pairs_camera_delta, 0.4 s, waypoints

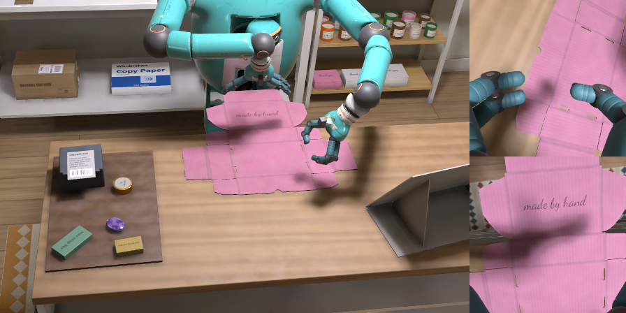R 67 -200 2083, -5 49 87, 99 -6 9, 126, tips 0 -102 126, 12 102 129, -12 100 130. L 214 -14 1885, -60 64 49, -38 -76 52, 47, tips 0 33 129, 12 -32 130, -12 -32 130. Base. Camera 1373, 5 -74 -67

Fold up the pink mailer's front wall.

R: position x=-3 y=-8 z=+10 rotation rx=+1.5 ry=-0.2 rz=+0.1 thumb thumb_x=+0 thumb_y=+0 thumb_z=+0 middle middle_x=+0 middle_y=+1 middle_z=-1 | L: position x=-10 y=+6 z=-2 rotation rx=+0.0 ry=+0.0 rz=-0.1 grip=-1 thumb thumb_x=+0 thumb_y=+0 thumb_z=+0 index index_x=+0 index_y=+0 index_z=+0 middle middle_x=+0 middle_y=+0 middle_z=+0 | base forward=+0 left=+0 turn_left=+0.0
